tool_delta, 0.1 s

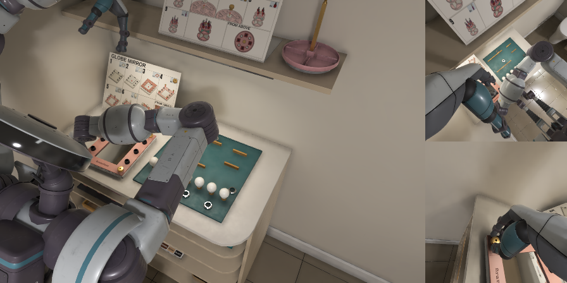R -539 970 889, -1 100 0, -62 0 79, 13, tips 19 42 152, 34 75 154, 8 75 154. L -325 430 882, -28 74 -61, -54 -65 -53, 119, tips 21 14 152, 30 -130 154, 6 -130 154. Base. Camera 1017, 2 70 71, 100 -3 0

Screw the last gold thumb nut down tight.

R500500500500500506487t508528490i497486495m500486494 L500500500 B500500500
